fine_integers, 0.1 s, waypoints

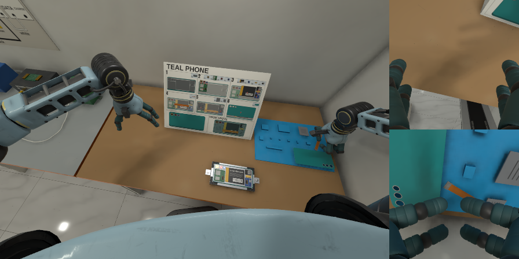R 354 -599 48, -2 -23 -97, 99 -11 0, 12, tips 18 -14 109, 19 14 109, -19 14 109, -19 -15 109. L 461 159 189, 0 0 -100, 0 -100 0, 112, tips 19 66 131, 19 -66 131, -19 -66 131, -19 66 131. Base. Camera 121 -9 665, 51 -6 -86, -11 -99 0
35361,-59910,4768,22101,19863,-2619,1200,1849,-1406,10909,1857,1414,10921,-1857,1448,10901,-1857,-1450,10915,46137,15942,18875,-31401,11,-40,11170,1856,6611,13104,1857,-6614,13101,-1857,-6614,13101,-1857,6614,13101,0,0,0

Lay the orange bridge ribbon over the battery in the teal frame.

35400,-59914,4802,19647,22825,-1652,1248,1850,-1472,10896,1857,1403,10845,-1857,1438,10909,-1857,-1451,10827,46183,15987,18860,-31402,3,25,11170,1856,6612,13103,1857,-6615,13100,-1857,-6615,13100,-1857,6616,13100,-1,16,0
